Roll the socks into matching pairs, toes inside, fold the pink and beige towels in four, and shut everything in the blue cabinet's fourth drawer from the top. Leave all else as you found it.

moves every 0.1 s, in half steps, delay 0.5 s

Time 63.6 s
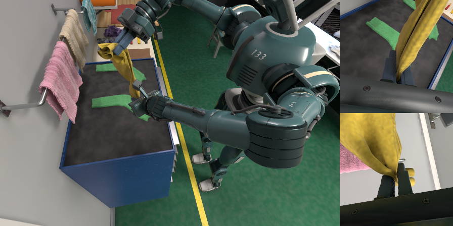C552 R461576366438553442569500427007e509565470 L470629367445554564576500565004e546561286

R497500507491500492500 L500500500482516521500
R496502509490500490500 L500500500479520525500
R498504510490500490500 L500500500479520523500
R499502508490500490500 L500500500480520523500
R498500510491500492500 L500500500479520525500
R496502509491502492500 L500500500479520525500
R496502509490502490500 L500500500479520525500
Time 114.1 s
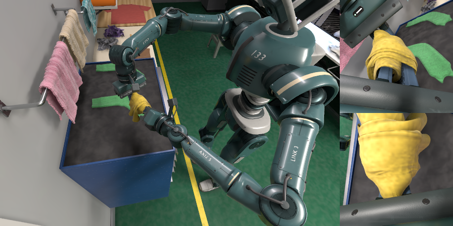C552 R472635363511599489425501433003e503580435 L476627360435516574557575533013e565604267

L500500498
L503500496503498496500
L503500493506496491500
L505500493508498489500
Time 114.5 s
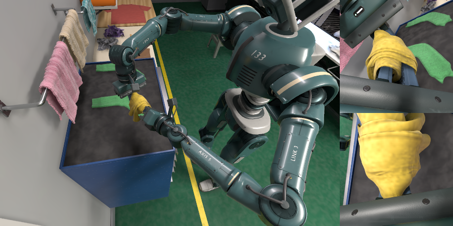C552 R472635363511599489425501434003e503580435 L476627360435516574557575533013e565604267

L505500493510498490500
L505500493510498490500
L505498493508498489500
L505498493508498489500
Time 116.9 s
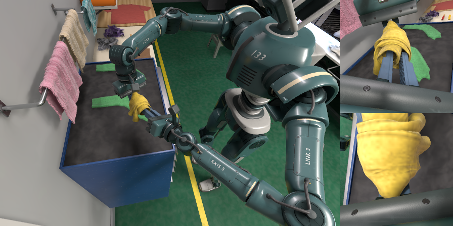C552 R472635363511599489425501434003e503580435 L483626352435517574572545553013e574601262

L510498490505498493500
L510500490505500493500
L510498490507500495500
L510496490507498495500
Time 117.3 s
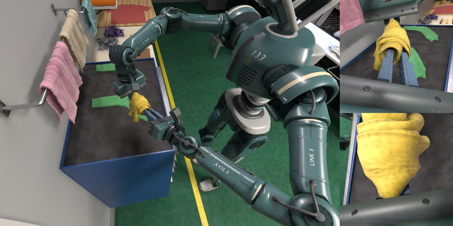C552 R472635363511599489425501434003e503580435 L485625350435516574573538556013e577600261

L510498490505498493500
L508498489505498493500
hold
L502500498
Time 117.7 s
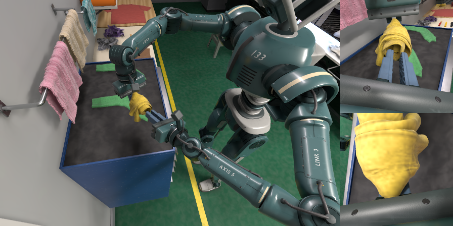C552 R472635363511599489425501434003e503580435 L487625347435517574575532558013e580598260

hold
hold
hold
hold
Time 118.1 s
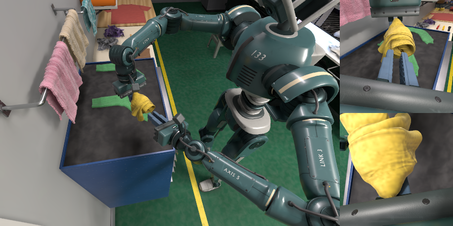C552 R472635363511599489425501434003e503580435 L489624345435516574575526561013e583597259

hold
hold
hold
hold
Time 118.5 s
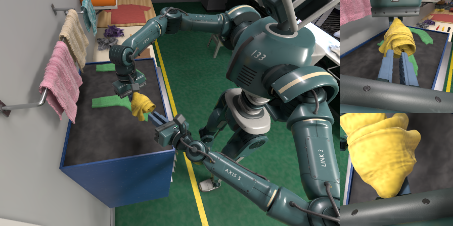C552 R472635363511599489425501434003e503580435 L489624345435516574575525561013e583597259

hold
hold
hold
L500500500502500498500
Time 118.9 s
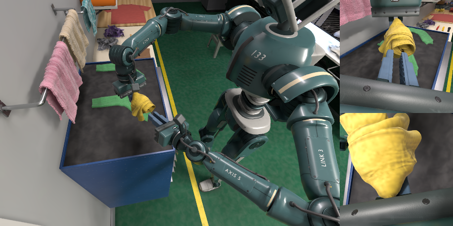C552 R472635363511599489425501434003e503580435 L489624345435516574575525561013e583597259

L500500498505500495500
L498498498508498491500
L498498498513496486500
L500498498518494481500
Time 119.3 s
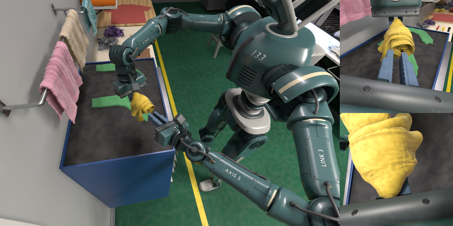C552 R472635363511599489425501434003e503580435 L489624345435516574575525561013e583597259

L499496496522492478500
L499496494525492474500
L499498494530492471500
L500496492534490468500
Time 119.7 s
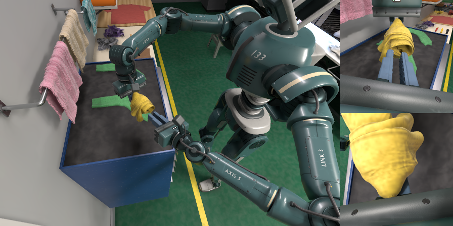C552 R472635363511599489425501434003e503580435 L489624344435516574576521562013e583597259

L498494491537488464500
L498494491542488459500
L498494489547488456500
L498496487549486454500
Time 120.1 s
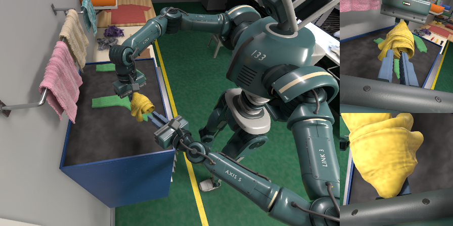C552 R472635363511599489425501434003e503580435 L489623344434516573574501567013e584596259

L498496487554486451500e513510498
L500496488557486447500
L498496487561484444500
L498494487564484443500
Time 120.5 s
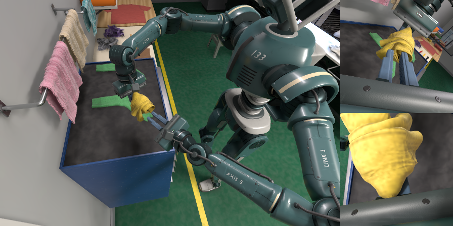C552 R472635363511599489425501434003e503580435 L489622342431514571562459567013e585596259

L499496486566484443500
L499494484570484442500
L501496484573484438500e514504499
L499496486575484439500
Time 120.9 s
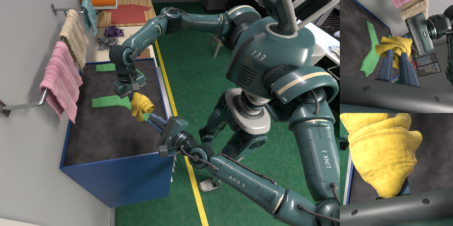C552 R472635363511599489425501434003e503581435 L488621339429512569531417547013e587597258

L499498484577484437500
L501496484579484437500
L501496484579482437500
L501500484581482436500
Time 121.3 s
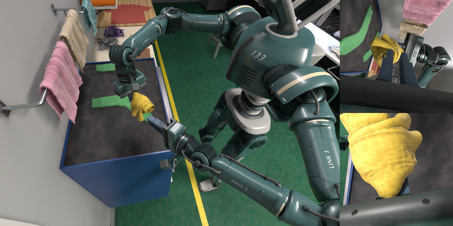C552 R472635363511599489425501434003e503580435 L488620336425511565486401500013e589597258

L503500484583484438500
Re498500500 L503498486582484440500e514504501
Re498500500 L503498486583484438500e514506501
L503500486582484440500
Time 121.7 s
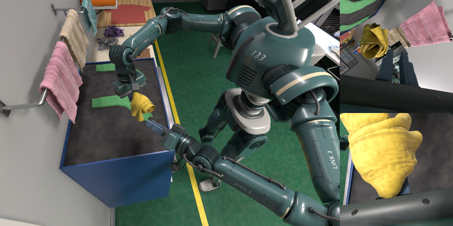C552 R472635363511599489425501434003e503580435 L488619333423511563451427452013e592597258

L503498486582484442500
L504500489582484442500
L504500489582484444500
L504500489579484448500
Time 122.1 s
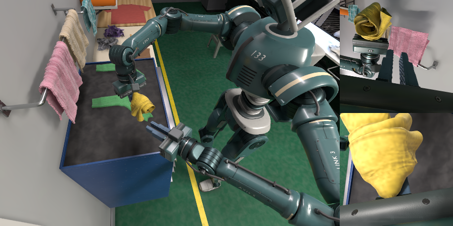C552 R472635363511599489425501434003e503581435 L488619329420511558442507419013e595597257

L504498489577486449500
L506498491575486449500
L506500491574486451500
L503498493572486454500
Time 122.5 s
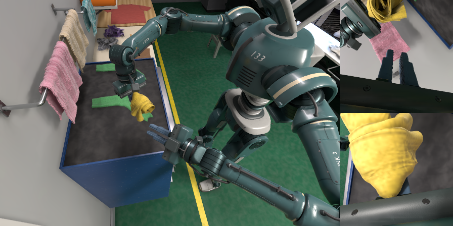C552 R472635363511599489425501434003e503580435 L489619326418513555471574439013e597597257

L505500493565486457500
L505500493563488459500
L503498494560488460500
L503500494556488464500
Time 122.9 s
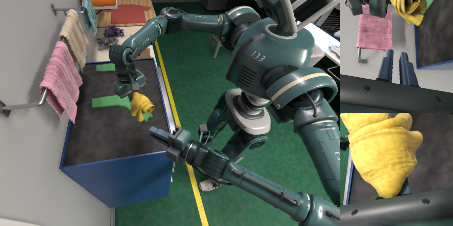C552 R472635363511599489425501434003e503581435 L490619323417515554512599491013e600597257

L503498494553488467500
L505500495548490470500
L505500497544492472500
L503498496537492476500
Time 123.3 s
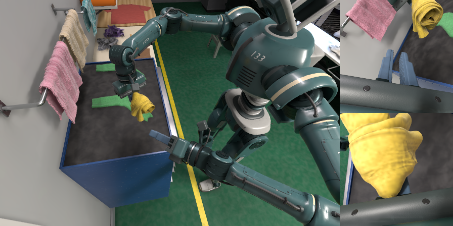C552 R472635363511599489425501434003e503581435 L491618322416516552541581541013e602596257

L502498498532492480500
L502498498530494481500
L502500498525496484500
L502498498519496487500
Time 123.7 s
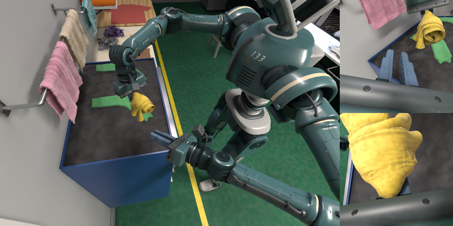C552 R472635363511599489425501434003e503581435 L492618321416516552552549570013e603595257

L502500498514496490500
L500498498509498494500
hold
hold
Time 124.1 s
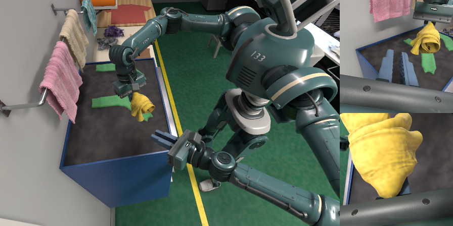C552 R472635363511599489425501434003e503581435 L492618320416517551554515583013e604594257

L500502500500500500500
hold
hold
R507500493499514494500
